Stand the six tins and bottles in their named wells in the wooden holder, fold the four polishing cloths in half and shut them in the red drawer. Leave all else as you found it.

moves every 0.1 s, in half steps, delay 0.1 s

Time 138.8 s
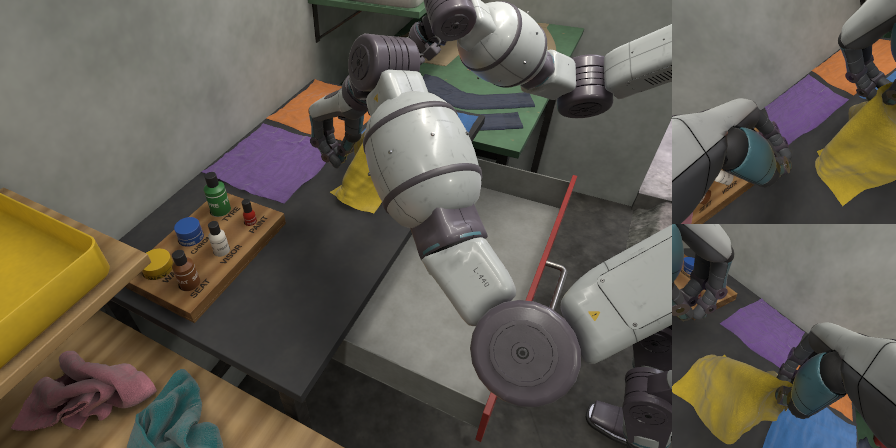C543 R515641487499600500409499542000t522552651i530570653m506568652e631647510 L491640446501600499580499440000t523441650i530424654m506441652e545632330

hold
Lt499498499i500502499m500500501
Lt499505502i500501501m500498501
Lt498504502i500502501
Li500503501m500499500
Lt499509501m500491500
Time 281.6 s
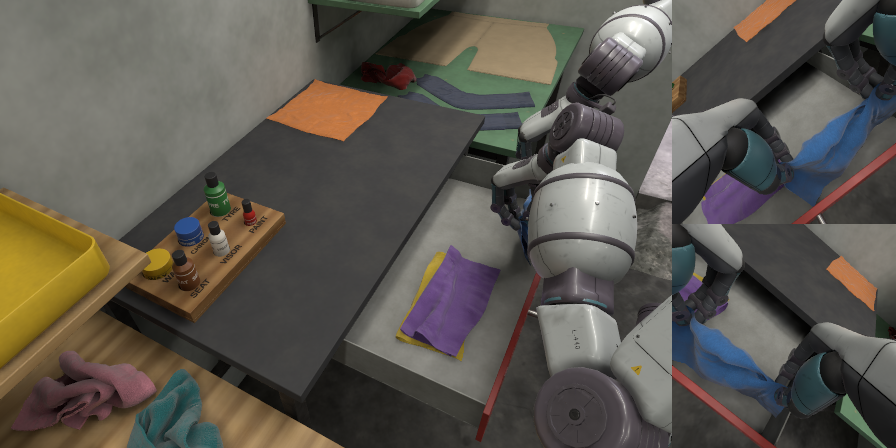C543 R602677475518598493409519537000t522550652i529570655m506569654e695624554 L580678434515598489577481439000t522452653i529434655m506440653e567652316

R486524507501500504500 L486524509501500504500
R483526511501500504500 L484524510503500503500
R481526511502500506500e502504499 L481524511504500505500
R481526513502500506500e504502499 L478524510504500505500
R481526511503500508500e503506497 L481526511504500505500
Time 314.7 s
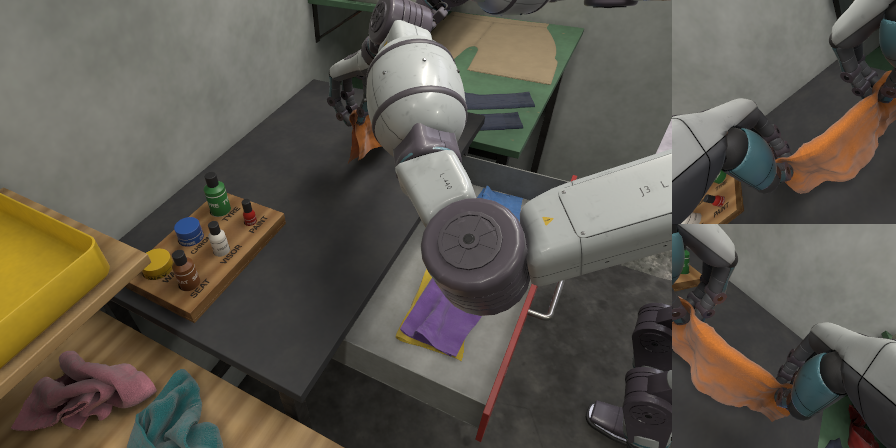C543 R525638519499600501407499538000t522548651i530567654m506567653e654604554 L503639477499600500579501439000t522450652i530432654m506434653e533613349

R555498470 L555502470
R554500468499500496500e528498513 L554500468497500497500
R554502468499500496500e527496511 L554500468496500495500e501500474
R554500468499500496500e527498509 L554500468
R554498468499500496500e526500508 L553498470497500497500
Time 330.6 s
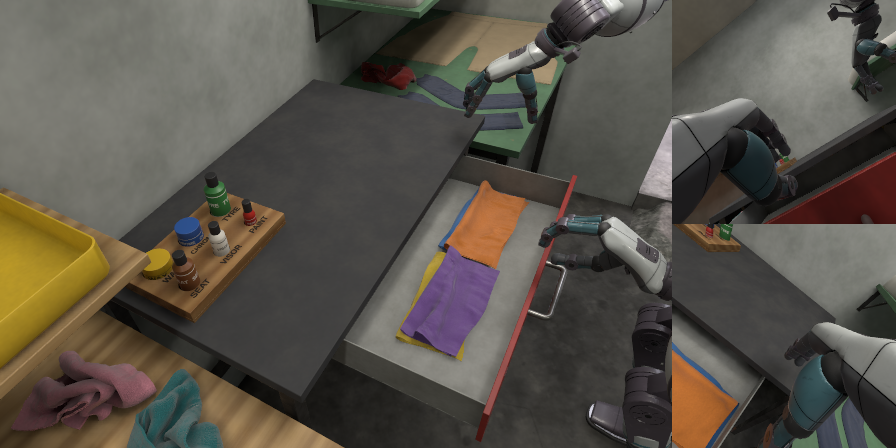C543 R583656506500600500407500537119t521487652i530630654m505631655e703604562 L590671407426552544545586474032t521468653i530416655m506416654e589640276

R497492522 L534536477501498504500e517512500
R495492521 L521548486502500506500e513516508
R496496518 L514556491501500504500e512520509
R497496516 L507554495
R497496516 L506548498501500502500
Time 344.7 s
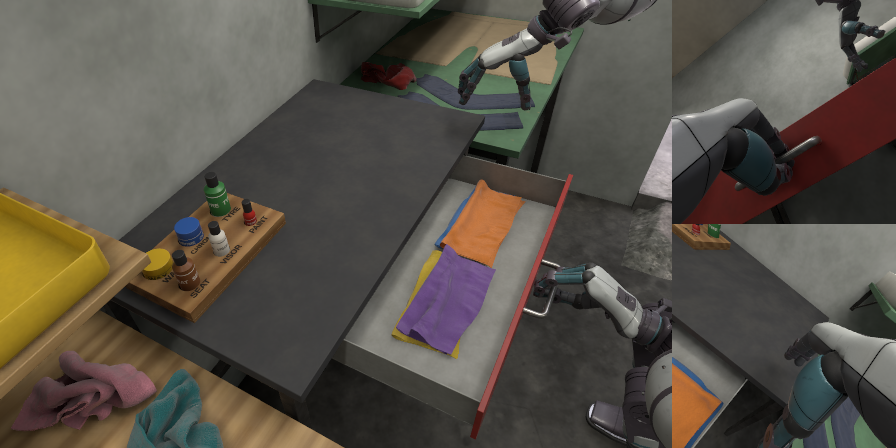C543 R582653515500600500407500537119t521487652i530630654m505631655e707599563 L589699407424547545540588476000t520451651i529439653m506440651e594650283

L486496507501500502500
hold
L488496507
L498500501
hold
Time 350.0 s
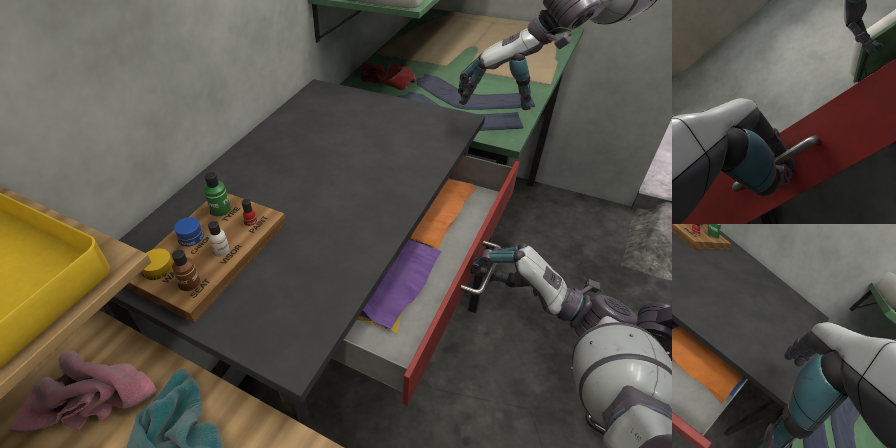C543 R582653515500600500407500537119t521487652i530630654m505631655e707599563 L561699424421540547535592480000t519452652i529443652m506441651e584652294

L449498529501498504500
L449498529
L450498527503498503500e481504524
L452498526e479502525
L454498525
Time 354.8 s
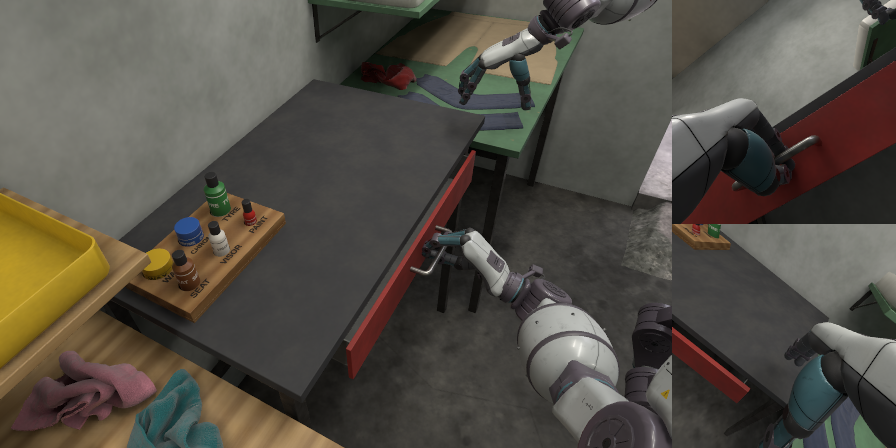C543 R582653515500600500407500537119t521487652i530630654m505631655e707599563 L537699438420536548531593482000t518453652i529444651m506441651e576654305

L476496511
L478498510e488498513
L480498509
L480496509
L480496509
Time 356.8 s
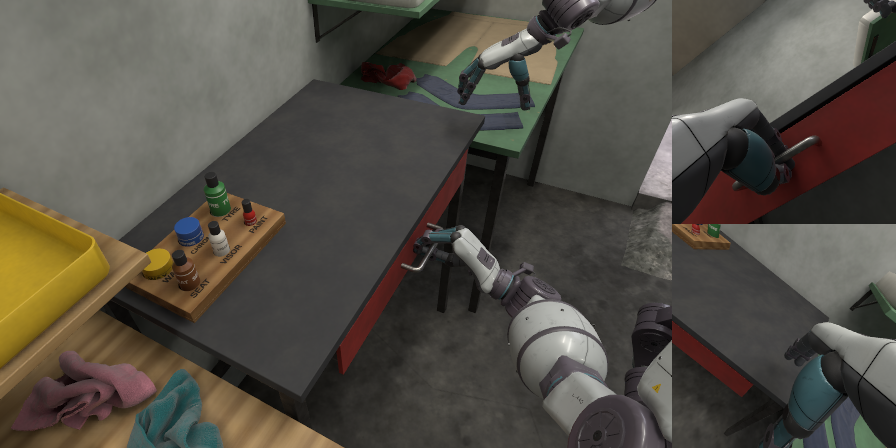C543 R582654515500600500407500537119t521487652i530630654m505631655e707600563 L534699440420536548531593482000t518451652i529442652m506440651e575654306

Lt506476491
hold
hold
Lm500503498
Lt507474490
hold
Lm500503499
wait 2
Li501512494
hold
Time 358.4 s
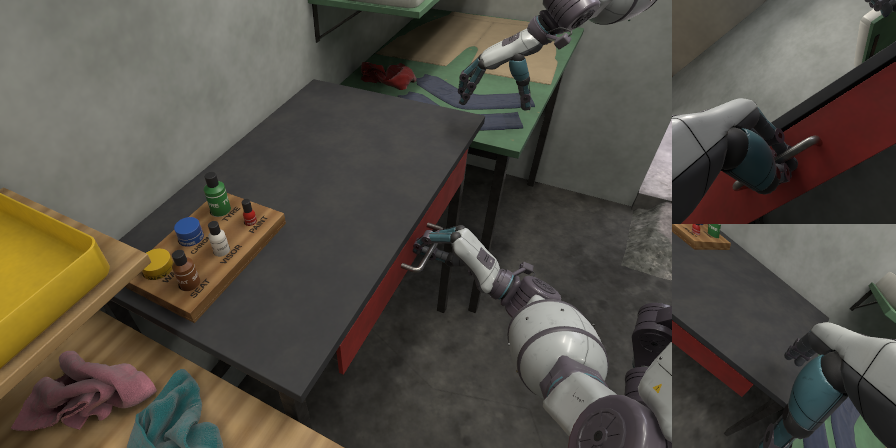C543 R582653515500600500407500537119t521487652i530630654m505631655e707600563 L534699440420536548531593482000t519451652i533445652m506441652e575654307

Lt506476490
Li497510495
hold
Li497511495
hold
Lt507476490
L492498501501498502500t506482494i499508496m500502499
L493498498t502495499i500502499m500501500
L495496498t501500500i501500500m500499500
L497496497t501500500i501499500
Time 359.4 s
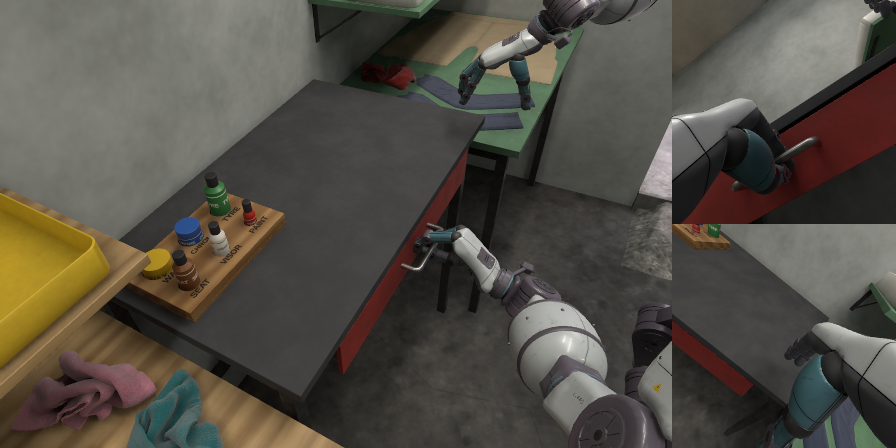C543 R582654515500600500407500537119t521487652i530630654m505631655e707600563 L534699440420535548530594482000t517452652i529443652m506440652e575654307

L499496498i501498500m500498500
L501498497t501499499
L503498497t501502499i500496500m500497500
L503498497t502507500i501488502m500492501
L506498498t504512501i500483502m500486502
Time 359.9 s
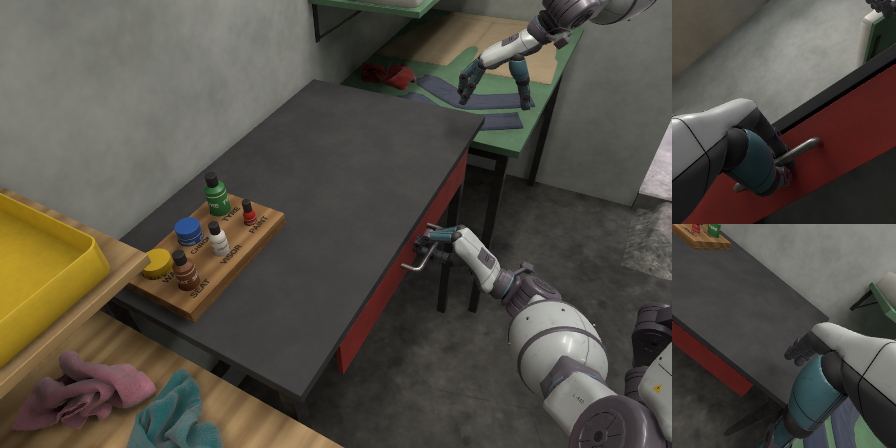C543 R582654515500600500407500537119t521487652i530630654m505631655e707599563 L534699439419535548530594483000t517456652i530440652m506437652e575654306

L506498498t503513501i501479503m500486502
L505498496t502512501i500484501m500485501
L503498497t501511500i499479500m500485500
L503498497t500511500i499475499m500485500
L506496498t500511500i498473499m500486500
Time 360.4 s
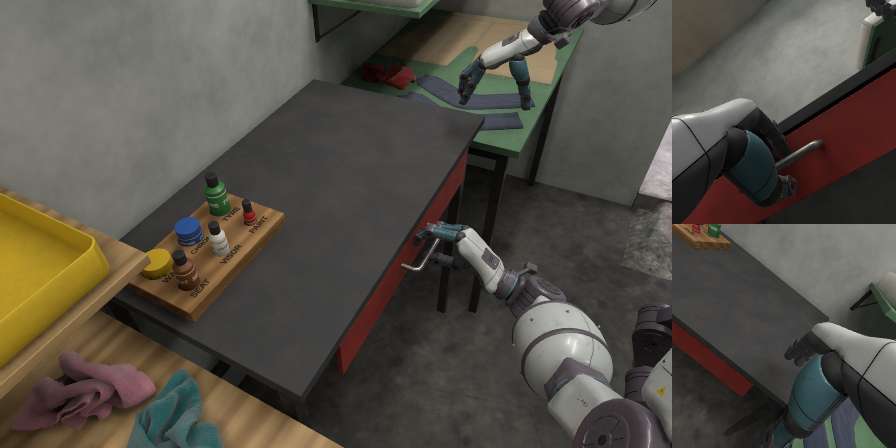C543 R582654515500600500407500537119t521487652i530630654m505631655e707600563 L536698438419535548530594482038t521474653i530416653m506414653e576653305

L507496495t500511500i498473499m500485500
L509494495t500511500i499476499m500489501
L510494492t500511500i499479499m500491501
L516492490t500511500i500486499m500492500
L521488486t500511500i501485499m500490500
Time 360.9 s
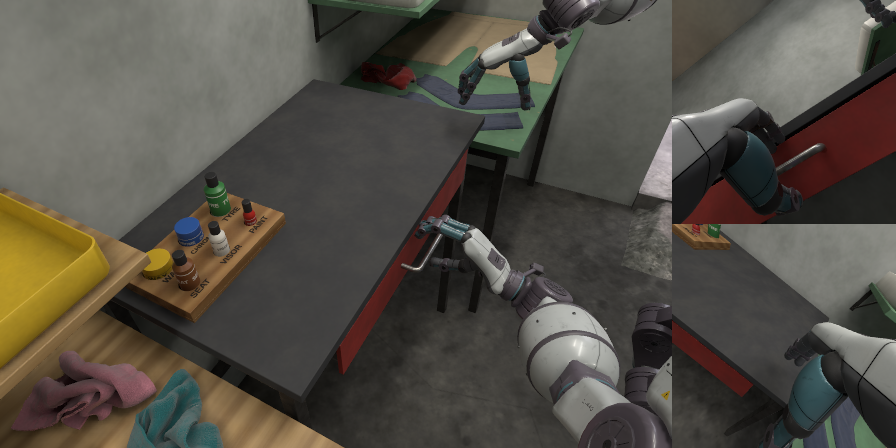C543 R582654515500600500407500537119t521487652i530630654m505631655e707600563 L539697437419535548530594482081t521491653i528384652m506395655e577653303

L526488484t500511500i501496501m500489500e502494487
L530488483t500512500i501502503m500489500e503494486
L534486481t501510500i501502503m500490500e507494485
L535486479t501510499i501499502m500490500e508494482
L535486479i500498501m500490500
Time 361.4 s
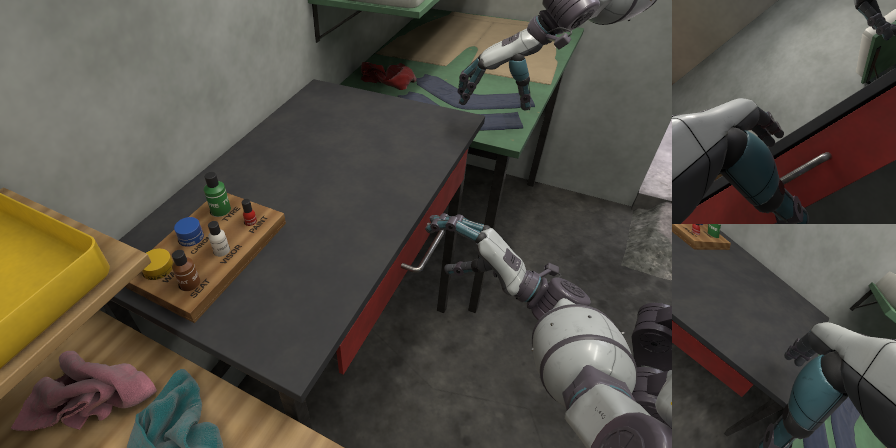C543 R582653515500600500407500537119t521487652i530630654m505631655e707599563 L546693432419535548530594483112t521510653i530376654m506378655e578651298

L535486479t500503499i500495499
L536484481
L535486479
L532486482
L530488483
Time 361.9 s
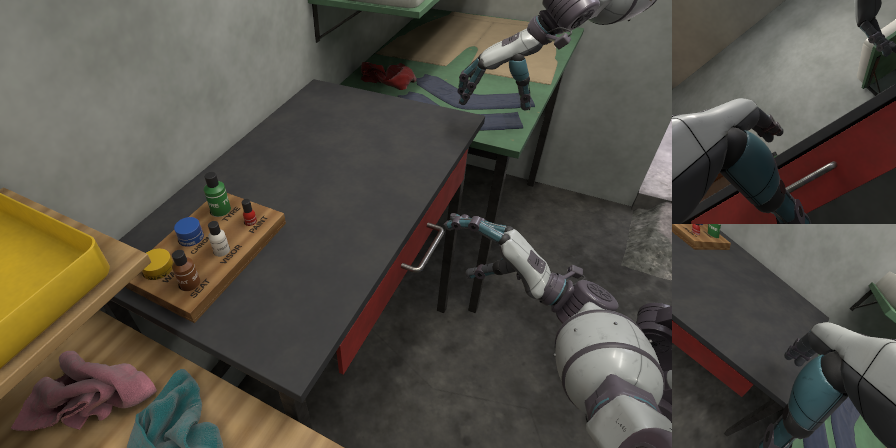C543 R582654515500600500407500537119t521487652i530630654m505631655e707600563 L555689427419535548531594483119t522514652i530370653m506370655e581650293

L528488483e505494490
L526488484e503494490
L521490488e504496492
L517494489
L514494491
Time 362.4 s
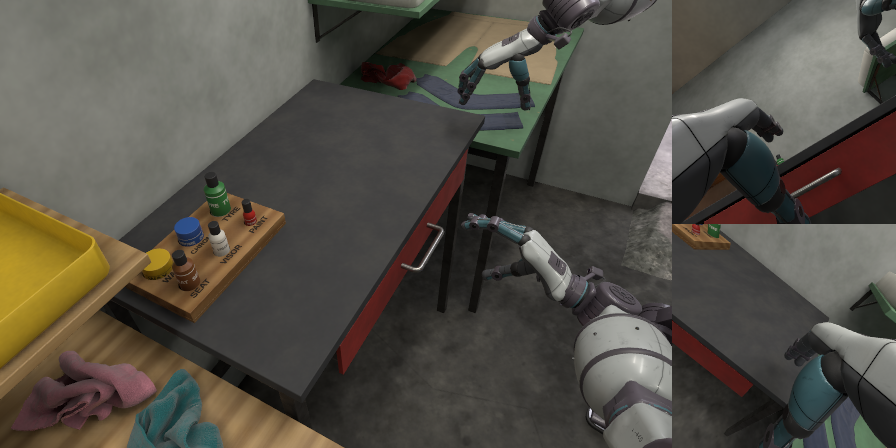C543 R582654515500600500407500537119t521487652i530630654m505631655e707600563 L562687423419535548530594483119t522514652i530370653m506370655e582648290

L511496494
L508498497
L504498499
hold
hold
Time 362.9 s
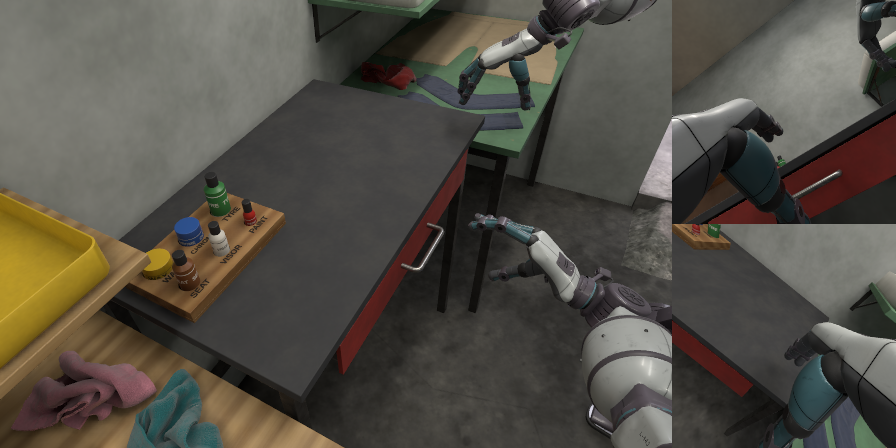C543 R582654515500600500407500537119t521487652i530630654m505631655e707600563 L564686422419535548530594483119t522514652i530370653m506370655e583648290

L499500498
hold
hold
hold
hold
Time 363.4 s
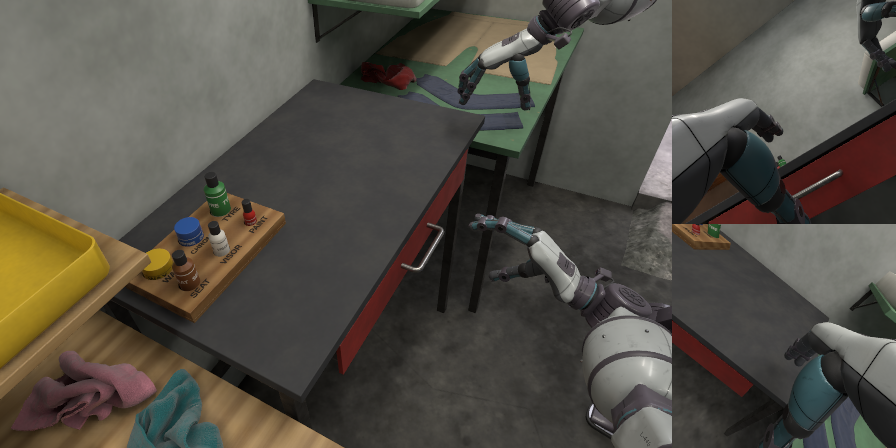C543 R582654515500600500407500537119t521487652i530630654m505631655e707600563 L564686422419535548530594483119t522514652i530370653m506370655e583648289

hold
hold
hold
hold
hold
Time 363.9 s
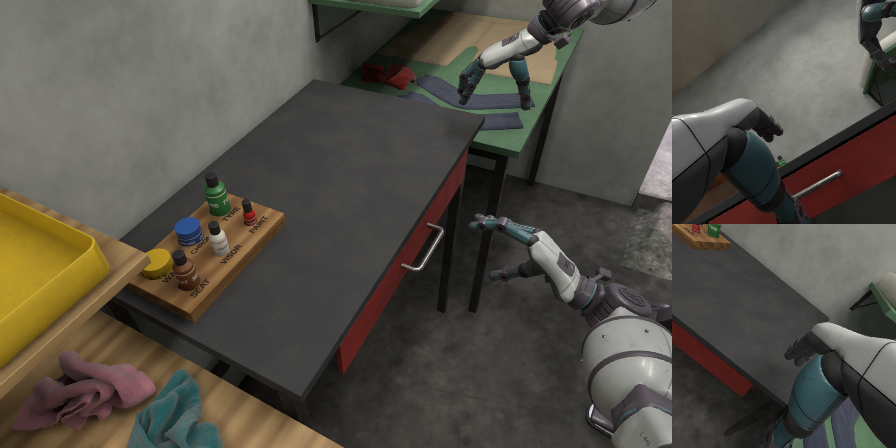C543 R582654515500600500407500537119t521487652i530630654m505631655e707600563 L564686422419535548530594483119t522514652i530370653m506370655e583648289

hold
hold
hold
hold
hold
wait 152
done
